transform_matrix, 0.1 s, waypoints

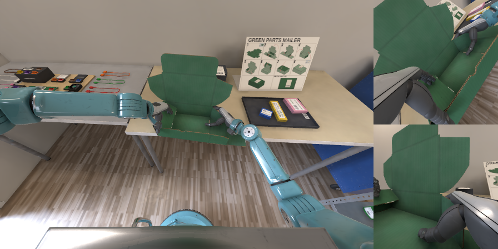R 591 -113 821, 27 74 -61, 93 -3 37, 59, tips 26 12 124, 21 86 125, 4 86 125. L 522 103 877, 5 -4 -100, -92 40 -6, 96, tips 15 9 124, 21 -106 124, 3 -107 126. Base. Head 0 52. Camera 158 0 1317, 62 0 -79, 0 -100 0
right matrix: -0.260 0.927 0.269 0.591 0.668 -0.029 0.744 -0.113 0.698 0.373 -0.612 0.821; gripper: 0.059; thumb: 0.026 0.012 0.124; index: 0.021 0.086 0.125; middle: 0.004 0.086 0.125
left matrix: -0.398 -0.916 0.053 0.522 -0.917 0.396 -0.037 0.103 0.013 -0.064 -0.998 0.877; gripper: 0.096; thumb: 0.015 0.009 0.124; index: 0.021 -0.106 0.124; middle: 0.003 -0.107 0.126
base: 0.000 0.000 0.000
head: 0.001 0.905

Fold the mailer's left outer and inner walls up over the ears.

right matrix: -0.271 0.922 0.276 0.589 0.681 -0.019 0.732 -0.114 0.681 0.386 -0.623 0.815; gripper: 0.062; thumb: 0.015 0.009 0.125; index: 0.021 0.085 0.125
left matrix: -0.691 -0.720 0.064 0.521 -0.723 0.687 -0.081 0.127 0.014 -0.102 -0.995 0.874; thumb: 0.015 0.012 0.123; index: 0.021 -0.107 0.124; middle: 0.001 -0.104 0.126
head: -0.002 0.905
